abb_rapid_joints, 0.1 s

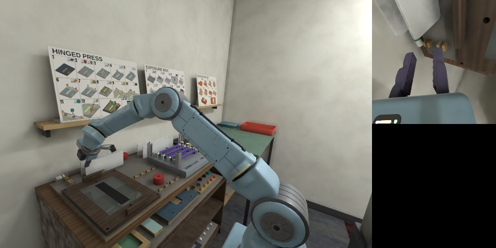R joints -2 51 17 71 -44 37 -65, 786 110 904, 53 0 -85, -85 1 -53, 28. Torso joints 458. Base. Camera 61 429 1254, 54 -81 -21, -82 -57 6
MoveAbsJ [-1.5,51.1,16.6,70.6,-44.3,36.7,-64.9], vmax, fine, tool0;
g_MoveTo 27.8;
Set_torso [458.0];
Set_base [0.0,0.0,0.0];

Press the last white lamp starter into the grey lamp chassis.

MoveAbsJ [-1.5,51.1,16.6,70.5,-44.3,36.9,-65.1], vmax, fine, tool0;
Set_base [0.1,-0.1,0.0];
